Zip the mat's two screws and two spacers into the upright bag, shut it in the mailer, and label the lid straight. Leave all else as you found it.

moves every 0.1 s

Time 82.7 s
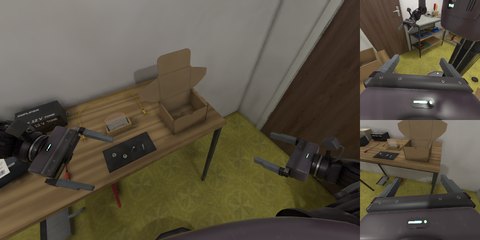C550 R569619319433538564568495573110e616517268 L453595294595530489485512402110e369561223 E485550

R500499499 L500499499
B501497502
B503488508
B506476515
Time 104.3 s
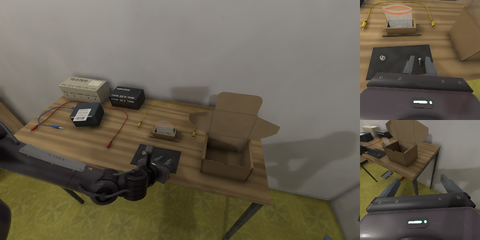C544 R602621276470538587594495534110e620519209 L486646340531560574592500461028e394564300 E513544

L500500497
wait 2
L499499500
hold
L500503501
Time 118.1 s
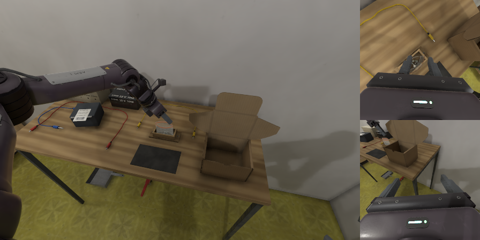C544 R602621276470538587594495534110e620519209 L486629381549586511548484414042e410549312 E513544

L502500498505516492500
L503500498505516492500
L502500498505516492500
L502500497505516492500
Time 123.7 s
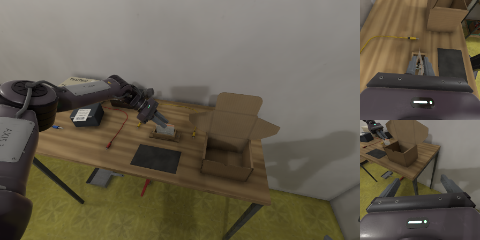C544 R602621276470538587594495534110e620519209 L484636380573567483477500403019e419556316 E513544

hold
L499499499500500500496
hold
L499499499501500500497
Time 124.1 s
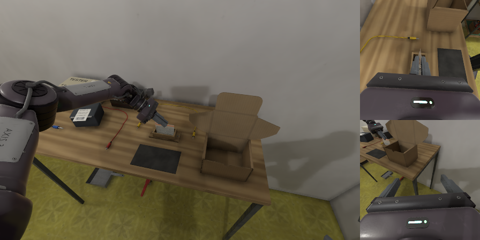C544 R602621276470538587594495534110e620519209 L484636380573567483477500403005e419556316 E513544

hold
L499499499500500500500
hold
hold
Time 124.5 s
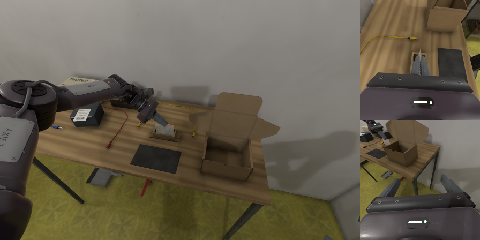C544 R602621276470538587594495534110e620519209 L484636380572567483477500403002e419556316 E513544

L500500498500500500520
hold
L499499499
hold
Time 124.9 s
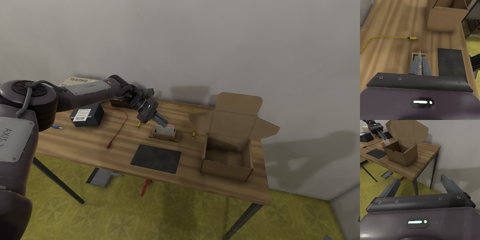C544 R602621276470538587594495534110e620519209 L484636380572567483477500403016e419556316 E513544

hold
hold
L498499499
L491499500500500501500
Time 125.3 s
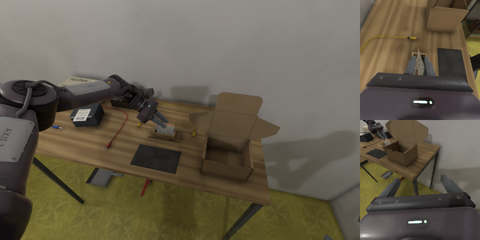C544 R602621276470538587594495534110e620519209 L484636380572567483477500403022e419556316 E513544

L483499502501500503500
L480499504501500503500
L481500503501500503500
L488500501
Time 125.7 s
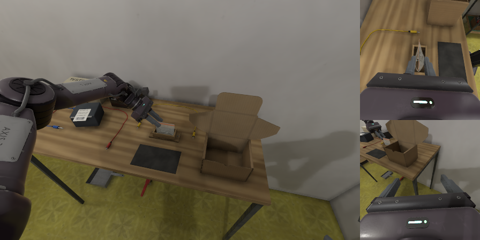C544 R602621276470538587594495534110e620519209 L477636382569570484477500403022e418554316 E513544

hold
hold
L500499499
hold
L501499501
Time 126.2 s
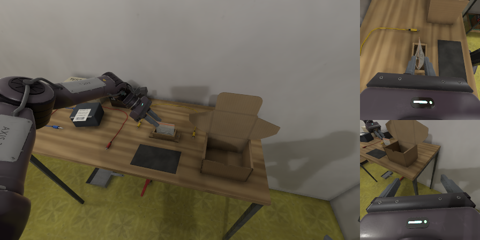C544 R602621276470538587594495534110e620519209 L476636382569570484477500403022e418554316 E513544

L502499503500500500493
hold
hold
hold
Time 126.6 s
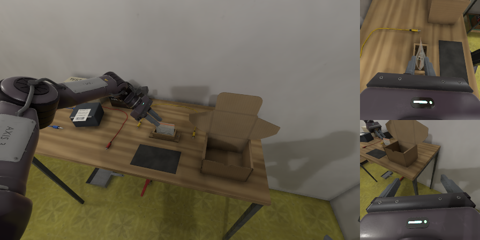C544 R602621276470538587594495534110e620519209 L476636383569571484477500403016e420554316 E513544

hold
L500499499500500500494
hold
L499500499500500500497
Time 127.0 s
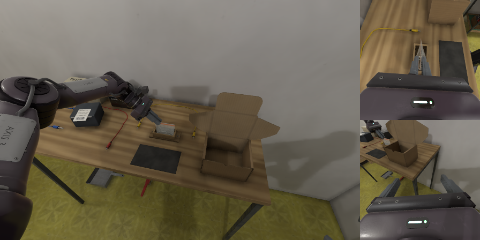C544 R602621276470538587594495534110e620519209 L476636383569571484477500403002e420554316 E513544

hold
L499499499500500500497
hold
hold
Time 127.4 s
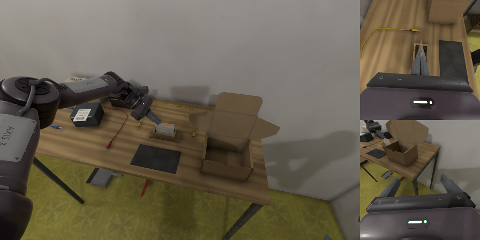C544 R602621276470538587594495534110e620519209 L476636383569571484477500403002e420554316 E513544

L500499498500500500504
hold
L499499499500500500516
hold
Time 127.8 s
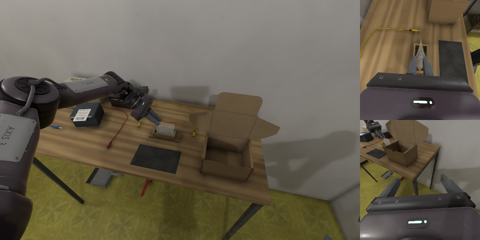C544 R602621276470538587594495534110e620519209 L476636383569571484477500403016e420554316 E513544

hold
hold
L501500498
L509501496501500504500
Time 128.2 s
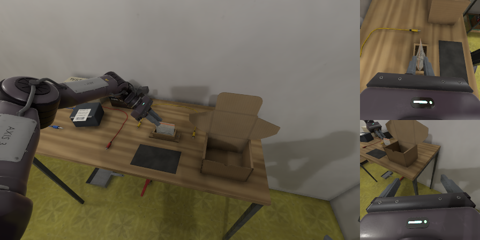C544 R602621276470538587594495534110e620519209 L477636383568571484477500403018e420554316 E513544

L515502495502500508500
L512500496502500507500
hold
hold
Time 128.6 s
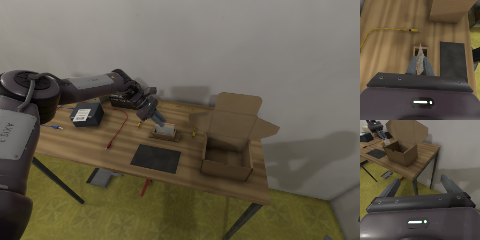C544 R602621276470538587594495534110e620519209 L481636382562577485477500403018e421551317 E513544

hold
hold
hold
hold
L499499498
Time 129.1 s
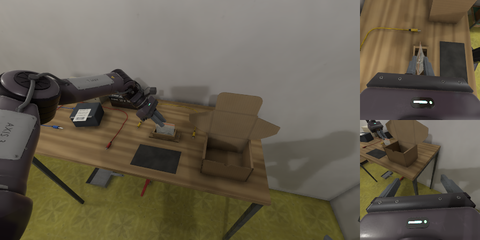C544 R602621276470538587594495534110e620519209 L481637382563577485477500403018e422551317 E513544

hold
hold
hold
L500499500
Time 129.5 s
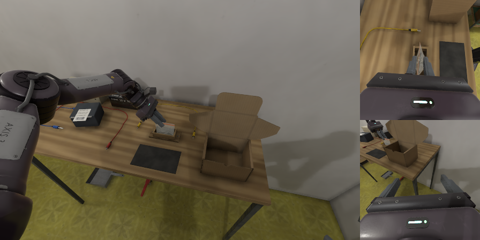C544 R602621276470538587594495534110e620519209 L481636382563577485477500403018e421551317 E513544

L500499501500500500493
L500499501
hold
hold
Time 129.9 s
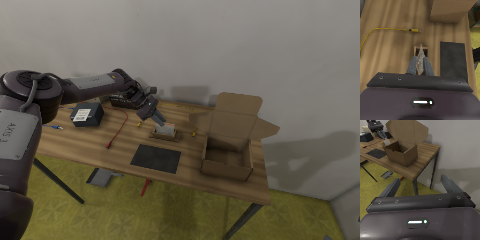C544 R602621276470538587594495534110e620519209 L481636383562577485477500403011e422552317 E513544

hold
L499500499500500500496
hold
L499499499501500500497
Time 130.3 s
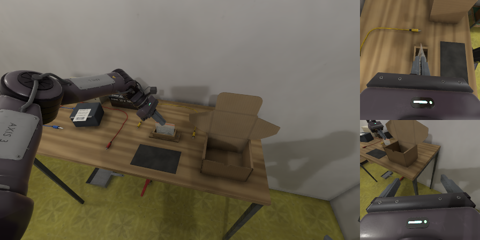C544 R602621276470538587594495534110e620519209 L481637383562577485477500403002e423552317 E513544

hold
hold
L499498498
L499490498
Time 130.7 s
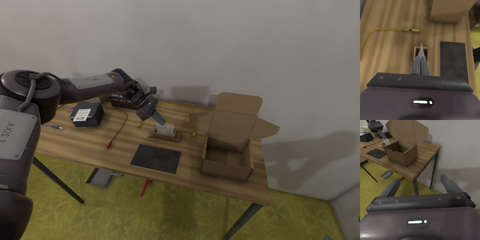C544 R602621276470538587594495534110e620519209 L481636383562577486477501403002e422551317 E513544

L499480499500500499504
L500476499
L499475498
L498469495
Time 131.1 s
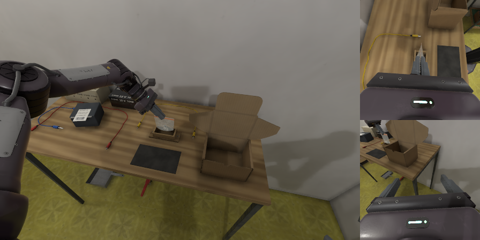C544 R602621276470538587594495534110e620519209 L481625382563576486477501403002e420546316 E513544

L498463493
L498459491499500500500
L497461490
L498476492
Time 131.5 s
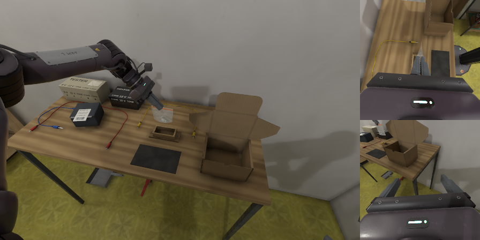C544 R602621276470538587594495534110e620519209 L480609379563576486477500403002e415536312 E513544

L498492496500500500500
hold
hold
hold
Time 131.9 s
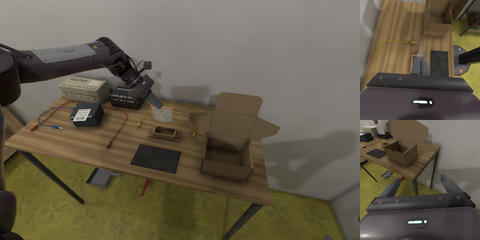C544 R602621276470538587594495534110e620519209 L480608379563576485477500403002e415535311 E513544

hold
hold
hold
hold
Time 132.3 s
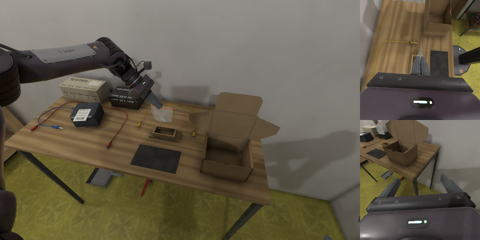C544 R602621276470538587594495534110e620519209 L480608379563576485477500403002e414535311 E513544

B497497500
B488488500
B477478501
L503496494 B469471502
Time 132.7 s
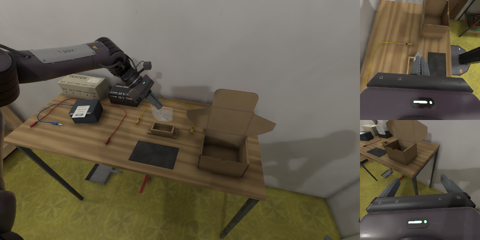C545 R602620274471539587594495534110e620519209 L481609377563576485477500403002e414535311 E513544

B469470501
B475476500
B487488500
hold
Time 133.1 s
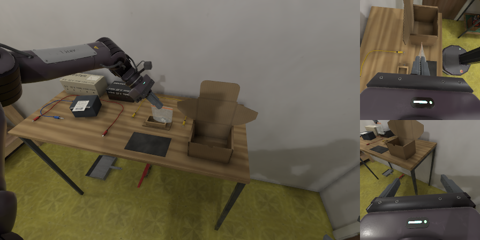C544 R601621277470538588594495534110e618520213 L480607380562577486477501403002e413536315 E513544

hold
hold
hold
hold
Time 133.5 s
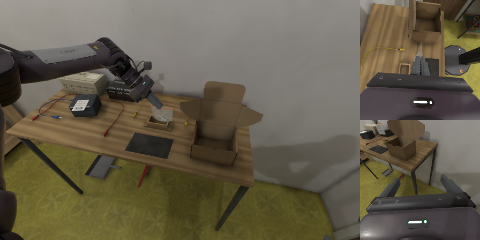C545 R602620275471539587594495534110e621519208 L481609378563576485477500403002e416535310 E513544

hold
hold
hold
hold
